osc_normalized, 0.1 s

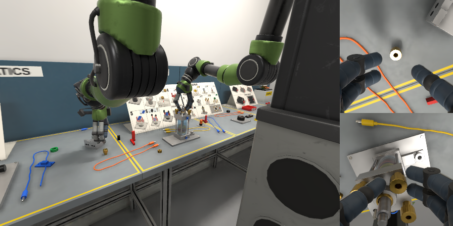R 485 -199 172, 0 -1 -100, -17 -99 1, 23, tips 0 -21 145, 12 19 147, -12 19 147. L 511 222 87, 0 0 -100, 87 -49 0, 34, tips 0 26 145, 12 -25 147, -12 -25 147. Base. Camera -152 318 388, 79 -53 -29, -55 -83 3

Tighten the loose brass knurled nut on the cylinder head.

[0.000, 0.000, 0.000, -0.003, -0.002, 0.005, 0.64, 0.000, 0.000, 0.000, 0.000, 0.000, 0.000, 0.000, 0.000, 0.000, 0.000, 0.000, 0.000, 0.000, 0.000, 0.000, 0.46, 0.000, 0.000, 0.000, 0.000, 0.000, 0.000, 0.000, 0.000, 0.000, 0.000, 0.000, 0.000]
